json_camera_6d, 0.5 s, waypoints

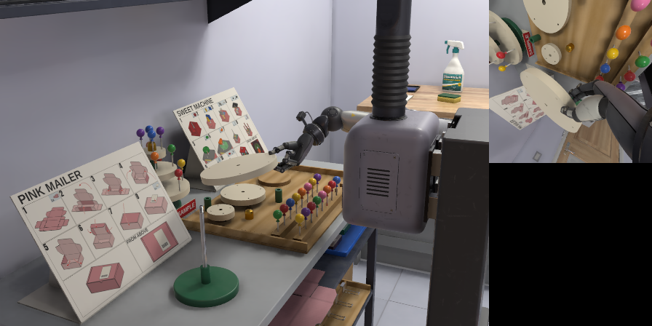R 75 -24 1483, -91 3 -41, -5 98 19, 14, tips 13 38 104, 19 64 105, 5 63 104, -9 36 47. Base. Camera 676, -3 -95 -32
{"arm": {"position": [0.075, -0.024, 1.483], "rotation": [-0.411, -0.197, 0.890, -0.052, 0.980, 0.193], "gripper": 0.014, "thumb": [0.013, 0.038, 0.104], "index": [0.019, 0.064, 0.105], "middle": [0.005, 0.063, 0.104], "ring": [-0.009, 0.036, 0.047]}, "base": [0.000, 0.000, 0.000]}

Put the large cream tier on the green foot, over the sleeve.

{"arm": {"position": [-0.006, -0.013, 1.341], "rotation": [-0.869, -0.082, 0.488, -0.034, 0.994, 0.108], "gripper": 0.001, "thumb": [0.015, 0.064, 0.089], "index": [0.018, 0.053, 0.103], "middle": [0.005, 0.050, 0.101], "ring": [-0.009, 0.036, 0.047]}, "base": [0.000, 0.000, 0.000]}
